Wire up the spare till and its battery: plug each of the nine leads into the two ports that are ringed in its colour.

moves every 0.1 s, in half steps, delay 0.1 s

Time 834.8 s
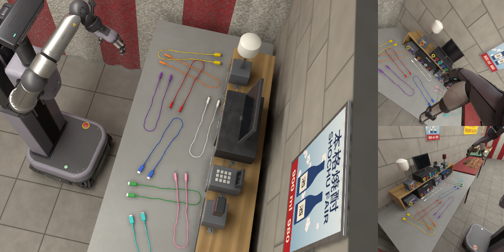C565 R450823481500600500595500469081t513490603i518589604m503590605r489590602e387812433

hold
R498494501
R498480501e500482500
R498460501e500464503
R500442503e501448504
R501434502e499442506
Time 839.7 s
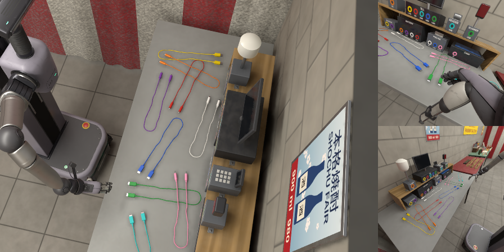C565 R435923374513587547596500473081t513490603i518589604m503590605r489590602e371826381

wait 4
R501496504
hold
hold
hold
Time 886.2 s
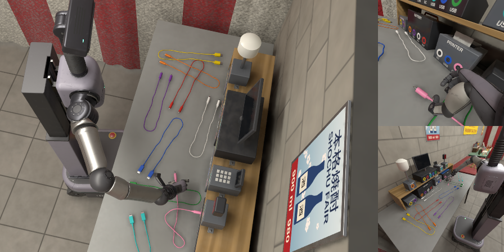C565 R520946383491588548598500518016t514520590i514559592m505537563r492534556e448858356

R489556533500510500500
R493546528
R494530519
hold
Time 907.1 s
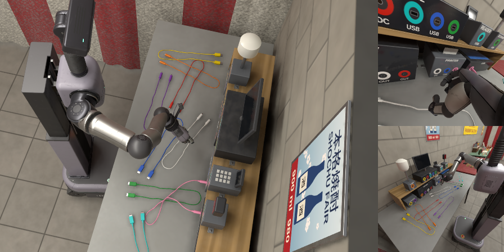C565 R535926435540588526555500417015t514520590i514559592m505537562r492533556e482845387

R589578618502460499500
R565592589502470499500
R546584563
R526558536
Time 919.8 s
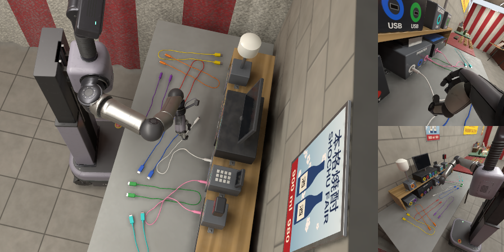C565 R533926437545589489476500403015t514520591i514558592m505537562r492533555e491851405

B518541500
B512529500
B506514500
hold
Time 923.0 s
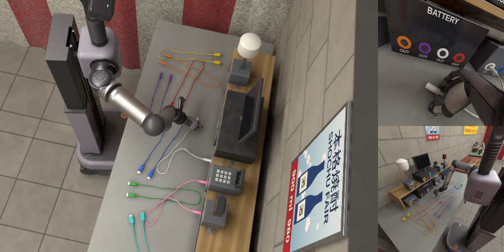C565 R543954463528588539581500442015t514520591i514558592m505537562r492533555e492859414

hold
Rt500504500i500496500
Rt500505500
Ri500495500
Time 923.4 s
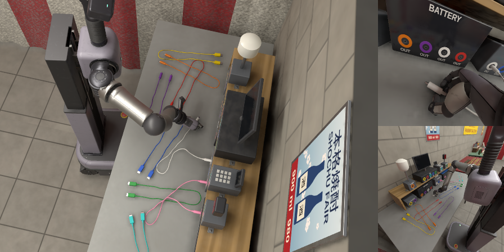C565 R543955463528587540582500442013t515521590i514557591m505537562r492533555e493860415

Ri501496500
Ri500496500
Rt499502500i500496500
Rt499503500i500496500
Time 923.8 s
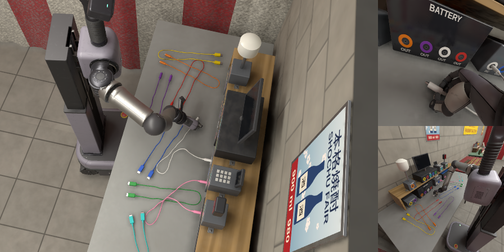C565 R543955463528587540582500442007t515525590i515552591m505537562r492533555e493861415

Ri500496500
Rt499503500i500496500
Rt499501500i500499500
Rt500505498i501495498m500500498r500501499
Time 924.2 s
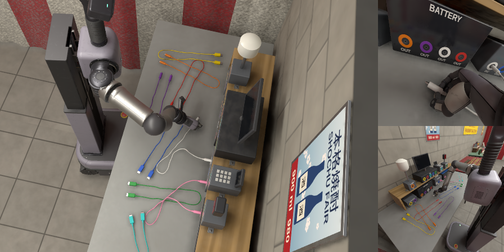C565 R543955463528587540582500442004t515526590i515549592m505537562r492533555e493860415

Rt501509496i502491495m500500497r500500497
Rt501510496
Ri502491495m500500497r500500498
Rm500500497r500500498
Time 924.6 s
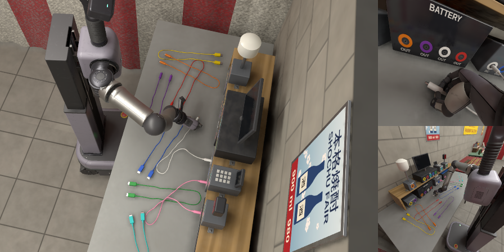C565 R543955463528587540582500442002t515528590i516548591m505537560r492534553e493861415

Rr500500498
Rm500500497r500500498
hold
Rm500500498r500500498
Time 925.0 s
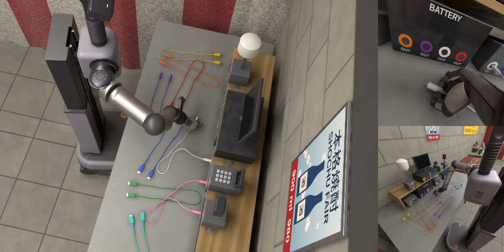C565 R543955463528587540582500442002t515528590i518548591m505537556r492534550e493861415

R500498500t500511495i499490494m500500498
R500480500t501512494i500489493m500500498r500501498
R500458500500502500500i499488493m500501498
R498438501499516498500t502511495i500490495
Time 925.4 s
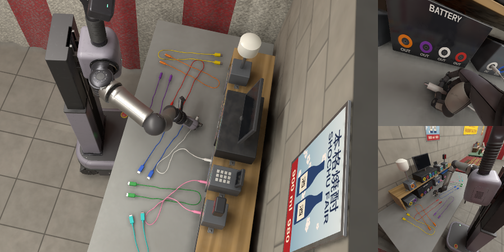C565 R543954463528588540582500442002t514528590i516547591m505537554r492534548e493860415

R496430501500536500500t501507497i501493497m500501499r500501499
R494440502500564500500t501505498i500495498
R494454502498590501500i500494497
R494468502498606501500t501507497i501493496r499501499e543522563
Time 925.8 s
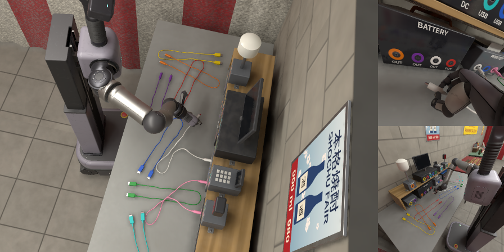C565 R543944463536587533568500426003t514527590i515548592m505538553r492535547e493855415

R491474501498614504500t501509496i502492495
R491476501498618504500t501510496i502490495
R497480502500616503500t501511495i502489494
R516498498500602503500t502512494i502488493
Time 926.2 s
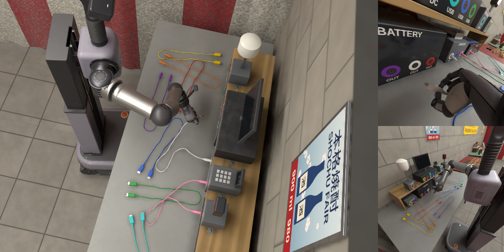C565 R543940461547588507513501401002t514528590i516547591m505538553r491536547e500858425

R536520496500582503500t502513494
R551538492500554503500
R553544491
R539532492
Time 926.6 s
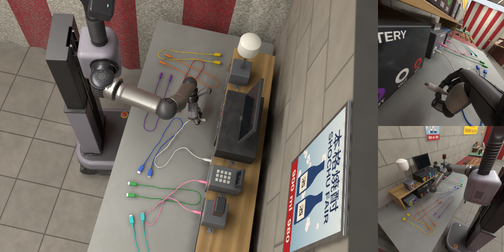C565 R549943460544589487471500404002t513528590i515547591m505538553r491536547e504864435

Rt502511495i502490494
R507506500t502507497i502493496
Rt502506498i501495497
hold
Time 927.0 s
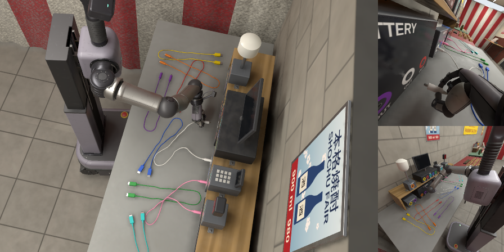C565 R553947459544589486468500405003t513528590i517547592m505538553r491536547e505868438

hold
hold
R519496496499496496500
R537496490498492494500
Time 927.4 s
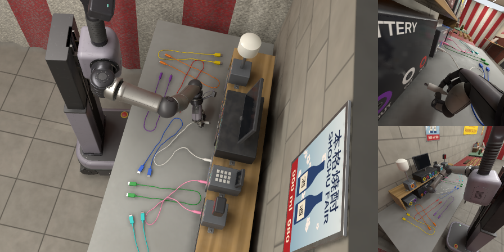C565 R553947459544589486468500405003t514527590i516548592m505538553r491536547e505868438

R548496487498492494500
R546496489499492496500
R538496495
R527496500
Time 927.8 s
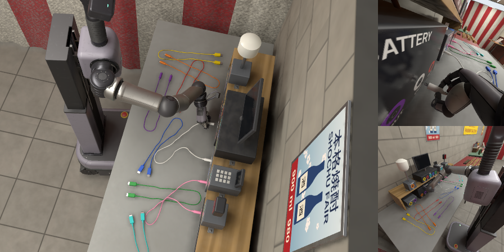C565 R560947457547587487472500404003t514527590i516548592m505538553r491536547e505868439

R517498503
hold
Rt501507497i501493496
Rt501508497i501492496
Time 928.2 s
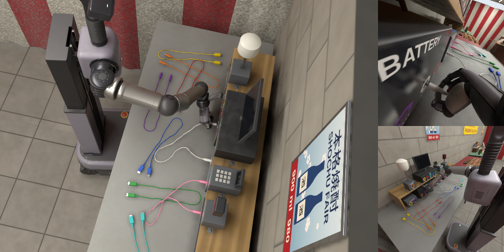C565 R562946457547587487473501404003t513528590i516548591m505538553r491536547e506868441

Rt502509496i502491495
Rt502510495i502490494
Rt503514493i503486492
R507498502t504522486i503480484m500500501r500500501
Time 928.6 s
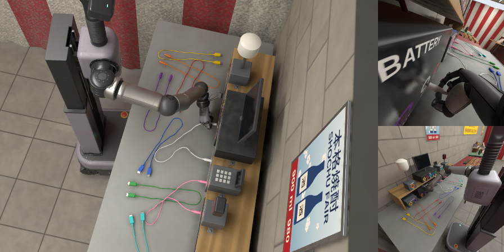C565 R562947457547587487473501404002t513528590i517548591m505538553r491536547e506868441

R511498505t505526481i504476479
R515498507
R518496507i506476479
R520496507m500500499r500500499
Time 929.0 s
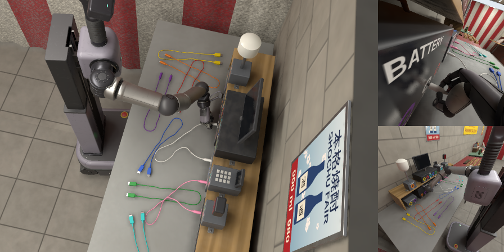C565 R563947457547587487473501404000t512530589i516548591m505538553r491536547e506868441

R520496507i506475479
R519498506
R515498507t507525481
hold
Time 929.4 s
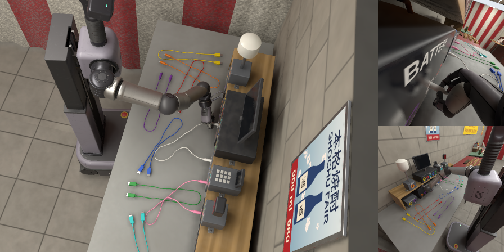C565 R565947457547587487473501404000t512531589i515549591m505538553r491536547e506869443

hold
hold
R502498503
R496498501
hold
